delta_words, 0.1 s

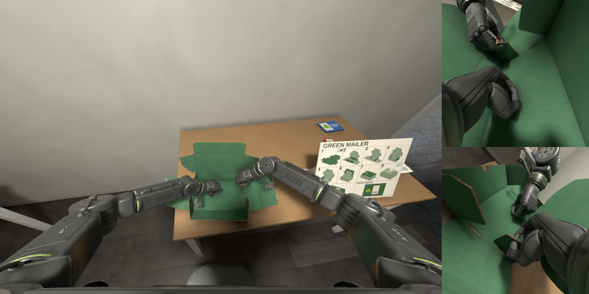R 103 661 360, -1 100 9, -100 -1 0, 0, tips 16 30 89, 16 42 92, 6 38 52, -9 36 47, -18 35 43. L -22 713 338, 13 99 6, -90 14 -41, 0, tips 14 -34 88, 16 -42 90, 5 -38 53, -9 -36 47, -18 -35 43. Base. Head 0 47. Camera 711, 0 73 68, 100 0 0

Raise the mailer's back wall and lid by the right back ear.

R down 11 ccw 1t503521487i505481483m500500500r500500500l501499501 L left 1 down 9 near 1 tipaway 0 open 1t503483489i504516488m500500500r500500500l500500500 B500500500
